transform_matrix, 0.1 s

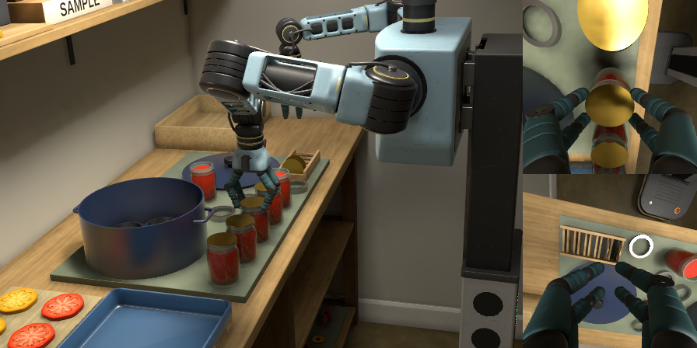R 450 -395 210, 0 0 -100, -26 97 0, 12, tips 19 -14 131, 19 14 131, -19 14 131, -19 -14 131. L 420 2 119, 2 1 -100, -100 -4 -2, 50, tips 19 32 131, 19 -34 131, -19 -33 131, -19 33 131. Base. Camera -155 1386 777, 34 -86 -37, -94 -35 -6
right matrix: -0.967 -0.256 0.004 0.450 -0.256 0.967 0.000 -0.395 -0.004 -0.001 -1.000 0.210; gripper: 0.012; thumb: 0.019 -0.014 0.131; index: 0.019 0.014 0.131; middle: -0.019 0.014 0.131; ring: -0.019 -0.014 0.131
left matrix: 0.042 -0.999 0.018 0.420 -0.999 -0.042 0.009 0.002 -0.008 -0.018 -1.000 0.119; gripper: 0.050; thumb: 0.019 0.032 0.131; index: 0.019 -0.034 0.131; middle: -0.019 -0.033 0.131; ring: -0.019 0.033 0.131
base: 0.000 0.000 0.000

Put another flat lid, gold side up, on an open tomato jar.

right matrix: -0.967 -0.257 0.004 0.450 -0.257 0.967 0.000 -0.395 -0.004 -0.001 -1.000 0.210; middle: -0.019 0.013 0.131
left matrix: 0.042 -0.999 0.018 0.421 -0.999 -0.042 0.009 0.003 -0.008 -0.019 -1.000 0.119; gripper: 0.035; thumb: 0.019 0.031 0.131; index: 0.019 -0.031 0.131; middle: -0.019 -0.030 0.131; ring: -0.019 0.032 0.131
